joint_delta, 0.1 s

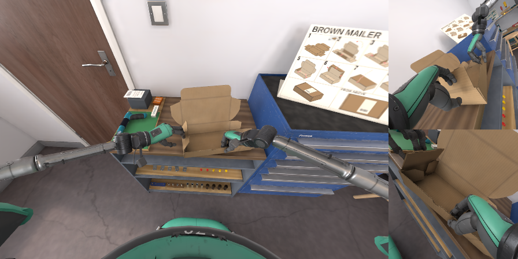R joints 42 55 -64 108 50 -44 32, 449 -122 818, -11 18 -98, 90 43 -3, 0, tips 16 38 123, 21 52 125, 4 50 123, -12 46 120, -28 50 109. L joints 49 65 -81 108 4 8 56, 454 99 869, 30 -47 -83, -49 67 -56, 40, tips 15 -19 125, 23 -73 125, 6 -74 125, -10 -41 66, -21 -39 60. Torso joints 298. Base. Head 3 45. Camera 109 5 1350, 65 4 -76, 5 -100 0

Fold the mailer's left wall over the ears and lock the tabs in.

R499495496489501504494500t500531484i497473484m500499499r500499499l500501500 L525460473420461610488501t500500500i501498500m500500500r500500500l500500500 B500500500
